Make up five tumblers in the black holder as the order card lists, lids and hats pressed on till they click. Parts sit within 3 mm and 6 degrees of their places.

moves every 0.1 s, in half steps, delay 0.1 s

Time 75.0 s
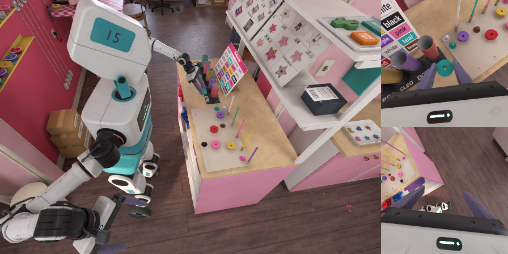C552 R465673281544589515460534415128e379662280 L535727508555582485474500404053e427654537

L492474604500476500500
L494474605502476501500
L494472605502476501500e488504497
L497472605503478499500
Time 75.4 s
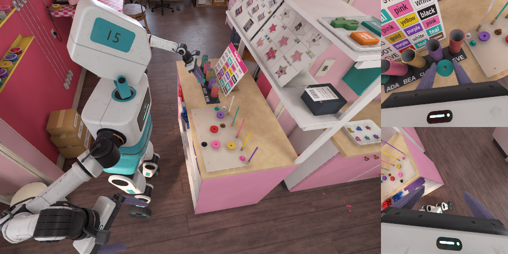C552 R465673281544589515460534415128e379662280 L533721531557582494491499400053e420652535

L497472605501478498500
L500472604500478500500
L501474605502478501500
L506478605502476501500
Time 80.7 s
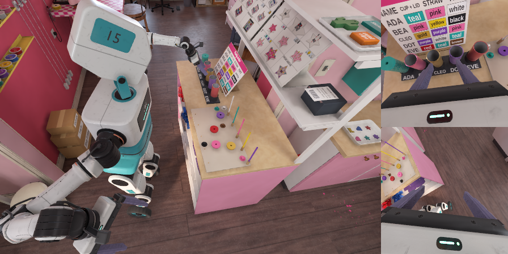C552 R465673281544589515460534415128e379662279 L537715542557582508513500401074e424653536

L508526396500508500500
L507526397498508499500
L508526396498508499500
L509524397500508500500
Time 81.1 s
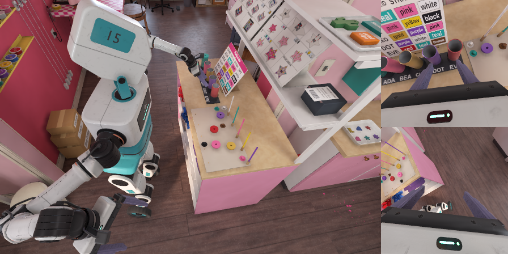C552 R465673281544589515460534415128e379662280 L539720519558582504508500400074e428653537

L509522397499508502500
L509520397499506502500
L512518396500506500500
L514518397500508500500
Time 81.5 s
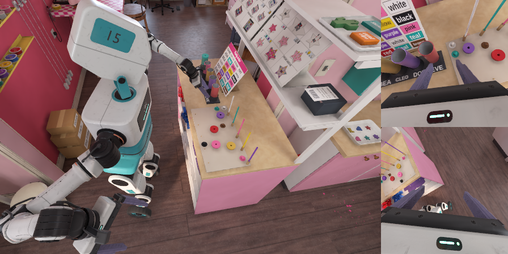C552 R465673281544589515460534415128e379662280 L542725496557582502502500400074e440658538

L514516397500508500500
L513514394500506500500e591538479
L513514394498508499500
L516512396498508499500
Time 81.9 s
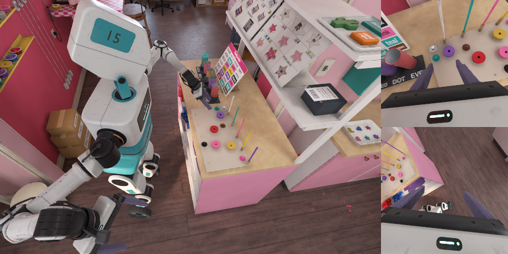C552 R465673281544589515460534415128e379663280 L545729472558582499497500400074e460667535

L514514397500508500500
L515514395500508500500
L515514395500510500500
L515512395500510500500
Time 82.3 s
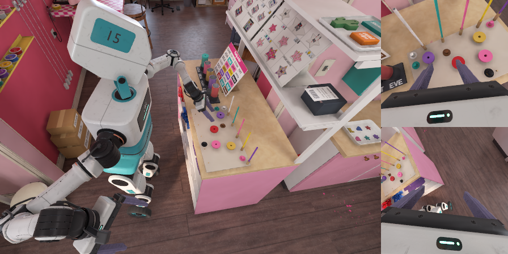C552 R465673281544589515460534415128e380663279 L549732449557582495491500400074e480676524

L515512395500510500500e571524426
L515512395500510500500
L515510395498512499500
L513512399498512499500
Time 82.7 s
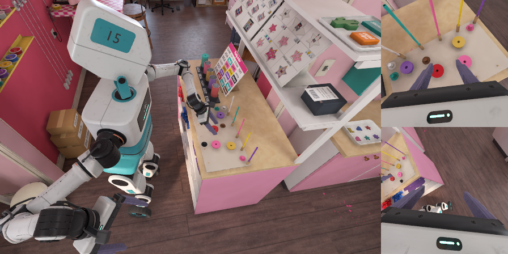C552 R465673281544589515460534415128e380663279 L552734425556582491483500401074e496682507

L511510414498510499500
L507508432500510500500
L503504463
hold
